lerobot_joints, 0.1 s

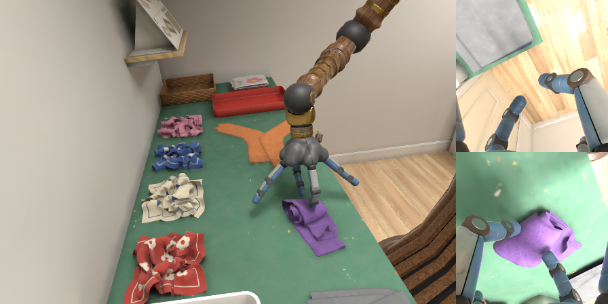R joints 46 36 -99 92 46 -75 -43, 554 -11 55, -2 26 -96, -7 96 27, 55, tips 0 -37 179, 146 0 157, 0 38 179, -146 0 157. L joints 102 58 -94 111 59 -97 27, 462 598 268, 0 0 -100, -95 -32 0, 35, tips 0 28 179, 146 0 157, 0 -27 178, -143 0 160. Torso joints 560. Base. Camera 769 649 644, -1 -85 -52, -99 7 -10
{"right_j1.pos": 46.1, "right_j2.pos": 36.0, "right_j3.pos": -99.2, "right_j4.pos": 91.8, "right_j5.pos": 46.1, "right_j6.pos": -74.6, "right_j7.pos": -43.5, "right_grip.pos": 28, "right_thumb_x.pos": 0.0, "right_thumb_y.pos": -37.4, "right_thumb_z.pos": 179.2, "right_index_x.pos": 146.4, "right_index_y.pos": 0.0, "right_index_z.pos": 157.3, "right_middle_x.pos": 0.1, "right_middle_y.pos": 37.6, "right_middle_z.pos": 178.8, "right_ring_x.pos": -145.7, "right_ring_y.pos": 0.0, "right_ring_z.pos": 157.2, "left_j1.pos": 101.6, "left_j2.pos": 58.2, "left_j3.pos": -93.9, "left_j4.pos": 110.9, "left_j5.pos": 58.6, "left_j6.pos": -97.5, "left_j7.pos": 27.2, "left_grip.pos": 18, "left_thumb_x.pos": 0.0, "left_thumb_y.pos": 27.5, "left_thumb_z.pos": 179.0, "left_index_x.pos": 146.2, "left_index_y.pos": 0.0, "left_index_z.pos": 157.4, "left_middle_x.pos": -0.2, "left_middle_y.pos": -27.4, "left_middle_z.pos": 178.4, "left_ring_x.pos": -142.9, "left_ring_y.pos": 0.2, "left_ring_z.pos": 160.4, "t1.pos": 559.6, "forward.pos": 0.0, "left.pos": 0.0, "turn_left.pos": 0.0}

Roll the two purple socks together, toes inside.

{"right_j1.pos": 45.9, "right_j2.pos": 35.5, "right_j3.pos": -99.4, "right_j4.pos": 90.4, "right_j5.pos": 45.7, "right_j6.pos": -73.5, "right_j7.pos": -44.1, "right_grip.pos": 28, "right_thumb_x.pos": 0.0, "right_thumb_y.pos": -37.0, "right_thumb_z.pos": 179.2, "right_index_x.pos": 145.9, "right_index_y.pos": 0.0, "right_index_z.pos": 157.7, "right_middle_x.pos": 0.1, "right_middle_y.pos": 37.5, "right_middle_z.pos": 178.8, "right_ring_x.pos": -145.4, "right_ring_y.pos": 0.0, "right_ring_z.pos": 157.6, "left_j1.pos": 101.6, "left_j2.pos": 58.2, "left_j3.pos": -93.9, "left_j4.pos": 111.0, "left_j5.pos": 58.6, "left_j6.pos": -97.5, "left_j7.pos": 27.3, "left_grip.pos": 18, "left_thumb_x.pos": 0.0, "left_thumb_y.pos": 27.8, "left_thumb_z.pos": 178.3, "left_index_x.pos": 146.4, "left_index_y.pos": 0.0, "left_index_z.pos": 157.6, "left_middle_x.pos": -0.3, "left_middle_y.pos": -27.3, "left_middle_z.pos": 178.5, "left_ring_x.pos": -146.4, "left_ring_y.pos": 0.2, "left_ring_z.pos": 156.9, "t1.pos": 559.6, "forward.pos": 0.1, "left.pos": 0.0, "turn_left.pos": 0.0}
